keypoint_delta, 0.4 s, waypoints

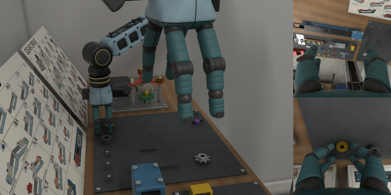R -139 416 766, 0 100 0, 17 0 -99, 35, tips 18 -26 131, 19 26 131, -19 26 131, -19 -25 131. L 37 130 337, 0 100 0, -31 0 95, 112, tips 19 66 131, 19 -66 131, -19 -66 131, -19 66 131. Base. Camera 1286, -1 39 92, 100 2 0

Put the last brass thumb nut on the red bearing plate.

R500500500502500488498500511t500506500i500492499m500493499r500507499 L500500500 B500500500
